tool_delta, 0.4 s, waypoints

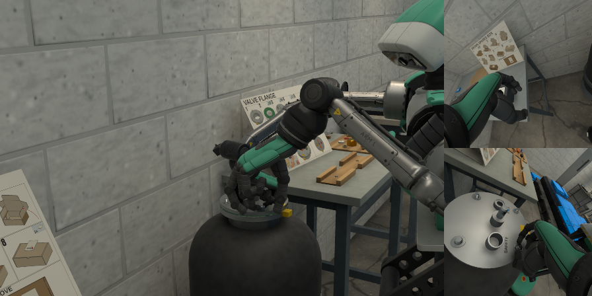R 95 542 1362, -3 100 5, 82 -1 57, 7, tips 13 31 107, 19 62 110, 7 45 63, -11 43 56, -22 41 51. L 58 336 863, 1 100 1, 98 -1 -18, 44, tips 15 -17 125, 24 -76 125, 6 -77 125, -10 -40 66, -22 -39 60. Base. Camera 567, -1 26 97, 100 3 0

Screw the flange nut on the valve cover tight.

R499501501502500461508t503495499i499506499m500498507r500498506l500499504 L500500500500500500499t500500500r500500500l500500499 B500500500
